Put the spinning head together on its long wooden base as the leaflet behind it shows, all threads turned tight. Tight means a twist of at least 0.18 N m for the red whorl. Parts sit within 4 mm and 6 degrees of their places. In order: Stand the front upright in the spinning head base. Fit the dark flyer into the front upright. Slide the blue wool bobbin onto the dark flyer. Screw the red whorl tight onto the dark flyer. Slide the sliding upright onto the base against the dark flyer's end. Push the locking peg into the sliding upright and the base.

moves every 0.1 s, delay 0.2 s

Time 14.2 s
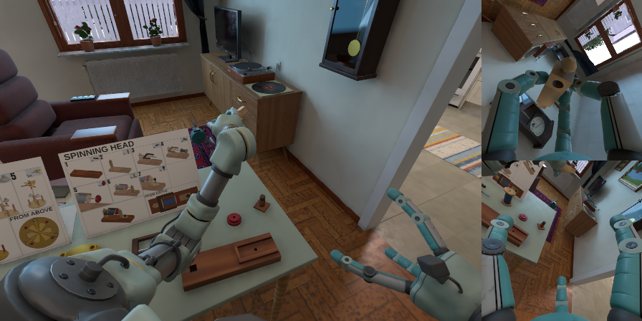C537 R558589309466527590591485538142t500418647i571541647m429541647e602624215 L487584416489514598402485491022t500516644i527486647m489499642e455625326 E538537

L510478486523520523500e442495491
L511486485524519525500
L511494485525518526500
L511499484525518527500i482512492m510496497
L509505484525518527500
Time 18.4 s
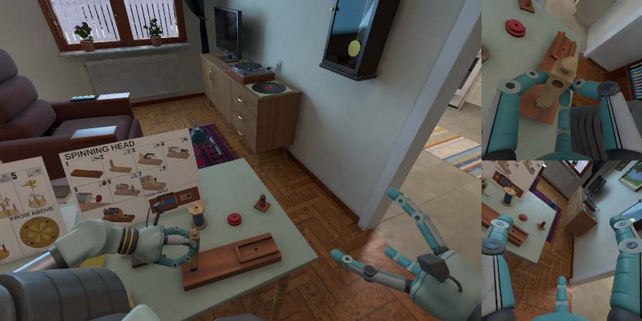C537 R559589310466527590591485538142t500418647i571541647m429541647e603624215 L466642338583552523556421476021t500515644i527486647m490500642e378602267 E538537

L501503498
L500503499500499500500i483514492m510496496
L500502499
L500501499
L500500499
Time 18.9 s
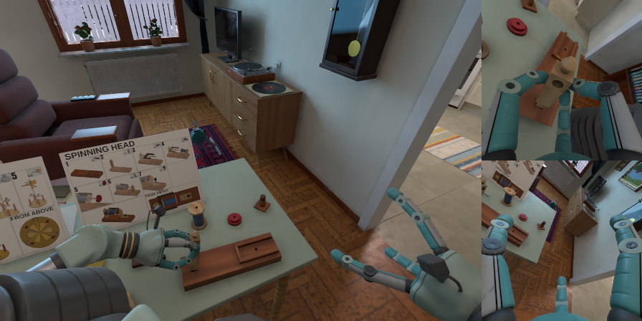C537 R559589310466527590591485538142t500418647i571541647m429541647e603624215 L466644338582551525556420478021t500515644i528487647m490499642e379604265 E538537

L500500500
L501499501501500500500
L500499500503500499500
L499500497506500497500i481512492m509495498
L498500494508499496500
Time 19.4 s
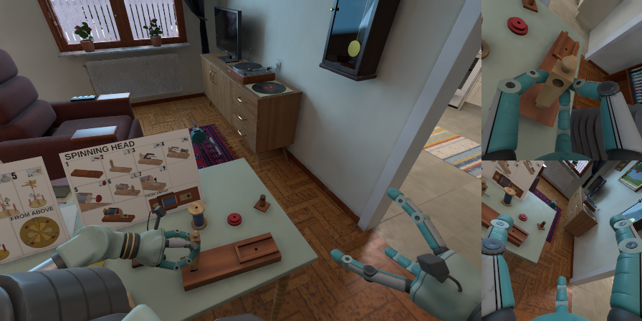C537 R559589310466527590591485538142t500418647i571541647m429541647e603624215 L466645339582551525556420477021t500515644i528487647m490500641e379604265 E538537

L497501492509500496500m509494498
L497501492509500496500m509493498
L497502493508500496500
L497502494507500496500
L497502494507500497500i482513492
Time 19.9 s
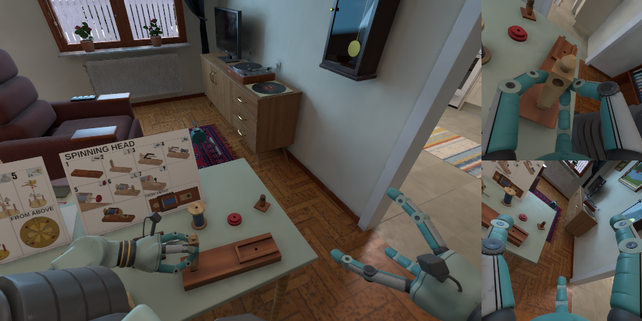C537 R559589310466527590591485538142t500418647i571541647m429541647e603624215 L465645336585543531551420468021t500515643i528487647m490500642e384611255 E538537

L497502494507500497500
L498503494506500497500m510493497
L498504495504500498500
L499505496i482514491
L499505497
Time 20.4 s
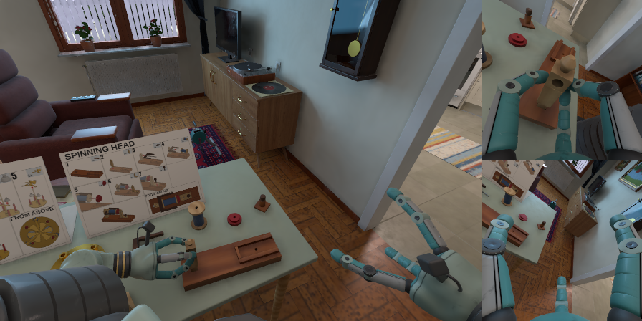C537 R559589310466527590591485538142t500418647i571541647m429541647e603624215 L464647334587535535548421461021t500515643i527486647m490500642e389616248 E538537

L500506498
L500506499501500500500
L500505499m510492498
L499504499
L499503499
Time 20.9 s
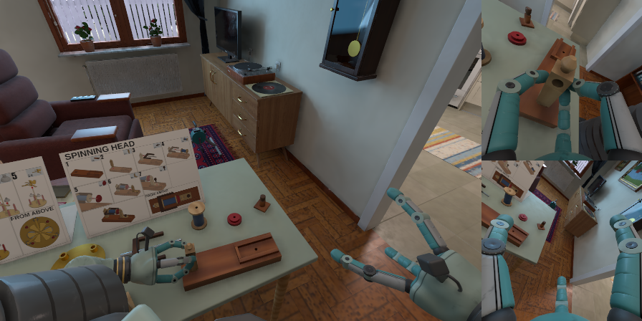C537 R559589310466527590591485538142t500418647i571541647m429541647e603624215 L464650334587534535547422460021t500515643i528487647m490500642e391617247 E538537

L500503499500500500500
hold
hold
hold
L499499499t500497498i487510494m507496498
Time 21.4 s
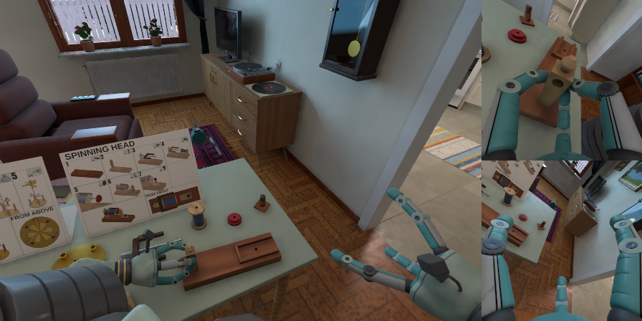C537 R559589310466527590591485538142t500418647i571541647m429541647e603624215 L464652334587534535547421460021t500515643i528487647m490500642e392618247 E538537

Lt500499500i496503499m502498500
Lt500501500i501500500m499499500
Lt500502500i502499500m498499500
Lt500504500i502499500m496498500
Lt500506501i503498500m495496501
Lt500513502i506495499m484487503
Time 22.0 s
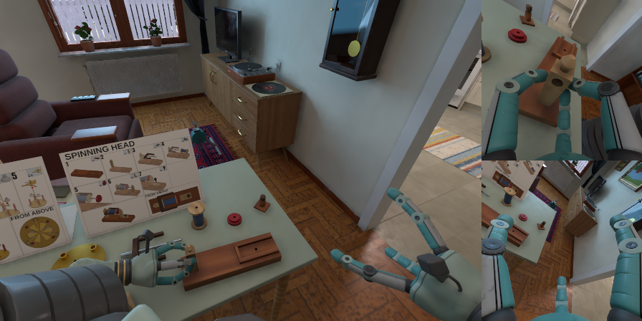C537 R559589310466527590591485538142t500418647i571541647m429541647e603624215 L463652334587534535547422460025t500517644i530485647m489500642e392618247 E538537

Lt500512502i503496499m485487504
Lt500510502i499498499m488489503
Li495501500m494494502
Li495502500
L499498499i496502500
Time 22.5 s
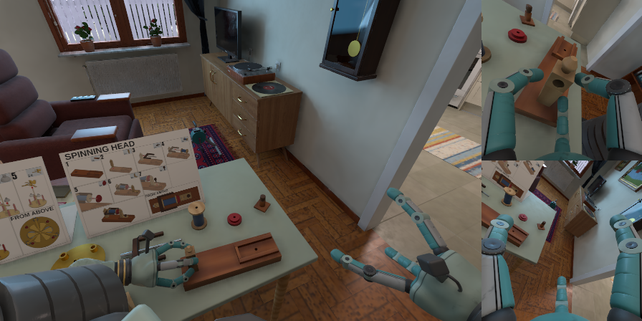C537 R559589310466527590591485538142t500418647i571541647m429541647e603624215 L464652334587534535547422460050t500531646i533481647m474486646e392618247 E538537

L497497498t500501500m499499500
L492496496
L487494493
L480491492501501502500
L474489493503504505500t500496500i496502500m504502500e488484496
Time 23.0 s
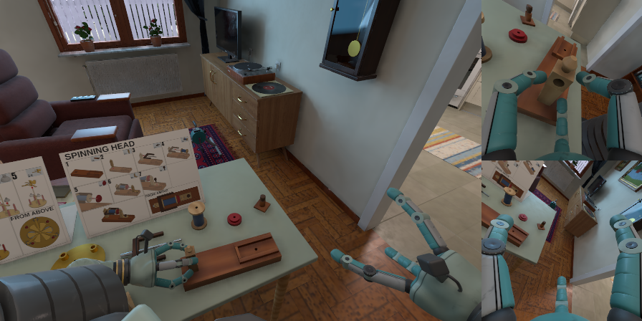C537 R559589310466527590591485538142t500418647i571541647m429541647e603624215 L462651333587534535547422460050t500533646i529483647m472484646e391616246 E538537

L471489499507509512500e482479508
L470490507510514519500t500496500i496502500e476475522
L470492517512517526500i498501500e473472536
L469495525512519531500t500496499i495503498m505503498e477475544
L467497533510519533500t500497500i498501500m502501500e483481551
